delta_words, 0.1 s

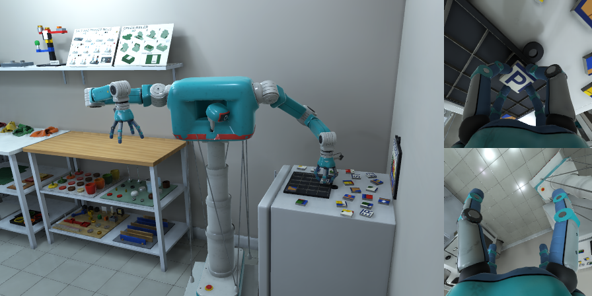R -450 422 1508, 0 100 0, 99 0 -14, 126, tips 0 -73 123, 72 0 123, 0 72 123, -72 0 123. L 489 717 1601, 0 100 -2, 91 0 -41, 40, tips 0 26 123, 26 0 123, 0 -27 123, -27 0 123. Base. Camera 756, -1 31 95, 100 4 0

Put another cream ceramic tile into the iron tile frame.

R right 0i500500500r500500500 L right 1 down 2 away 3 ccw 2 close 15t500488495i484500494m500517493r517500493 B500500500
